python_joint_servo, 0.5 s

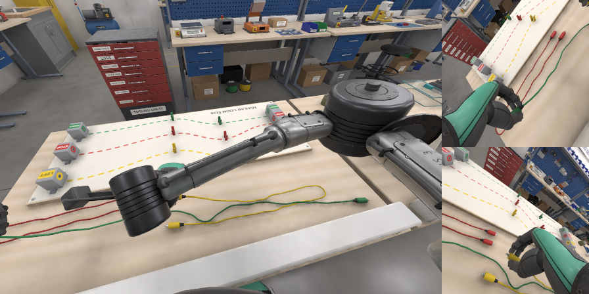R joints 91 4 -97 120 49 -99 112, 308 118 92, 0 1 -100, 100 5 0, 10, tips 14 33 124, 23 58 125, 6 58 125, -10 42 56, -22 42 51. L joints 83 137 -87 133 97 -60 -11, 213 469 110, -26 2 -97, -96 12 26, 8, tips 16 -35 125, 24 -57 125, 7 -58 125, -10 -43 56, -22 -41 51. Torso joints 296. Base. Head 0 42. Camera 114 0 472, 69 0 -73, 0 -100 0
right.servo_j([1.589, 0.065, -1.695, 2.088, 0.860, -1.733, 1.957])
right.gripper.move(0.010)
right.move_thumb(0.014, 0.033, 0.124)
right.move_index(0.023, 0.058, 0.125)
right.move_middle(0.006, 0.058, 0.125)
right.move_ring(-0.010, 0.042, 0.056)
right.move_little(-0.022, 0.042, 0.051)
left.servo_j([1.457, 2.384, -1.527, 2.329, 1.692, -1.040, -0.200])
left.gripper.move(0.008)
left.move_thumb(0.016, -0.035, 0.125)
left.move_index(0.024, -0.057, 0.125)
left.move_middle(0.007, -0.058, 0.125)
left.move_ring(-0.010, -0.043, 0.056)
left.move_little(-0.022, -0.041, 0.051)
torso.move(0.296)
base.move(0.000, 0.000, 0.000)
head.move(0.001, 0.739)

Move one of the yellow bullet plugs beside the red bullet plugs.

right.servo_j([1.577, 0.061, -1.704, 2.027, 0.849, -1.719, 1.953])
right.gripper.move(0.000)
right.move_thumb(0.018, 0.058, 0.115)
right.move_index(0.022, 0.046, 0.121)
right.move_middle(0.006, 0.050, 0.120)
right.move_ring(-0.011, 0.042, 0.056)
left.servo_j([1.456, 2.381, -1.528, 2.328, 1.689, -1.037, -0.197])
left.gripper.move(0.000)
left.move_thumb(0.017, -0.057, 0.116)
left.move_index(0.023, -0.048, 0.121)
left.move_middle(0.005, -0.045, 0.119)
left.move_little(-0.021, -0.041, 0.051)
